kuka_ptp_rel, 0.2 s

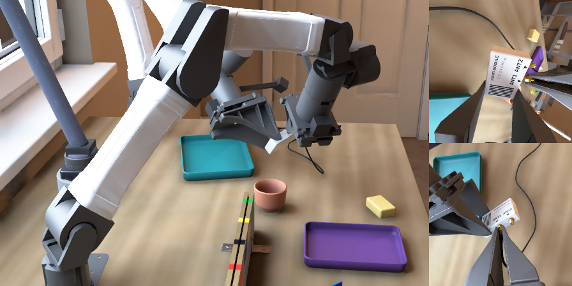R joints 36 44 57 74 61 108, 383 80 106, -23 43 -87, 94 35 -7, 7. L joints 37 -16 150 -1 78 -109, 349 91 73, 45 -60 -67, 29 -61 74, 44. Camera 344 -998 538, -9 91 -40, 100 9 -3

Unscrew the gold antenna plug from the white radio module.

R: PTP_REL {A1 0.00, A2 0.01, A3 0.00, A4 -0.37, A5 0.09, A6 -1.62}
R: GRIP(0.0)
L: PTP_REL {A1 0.00, A2 0.00, A3 0.00, A4 0.00, A5 0.05, A6 0.02}
L: GRIP(34.1)
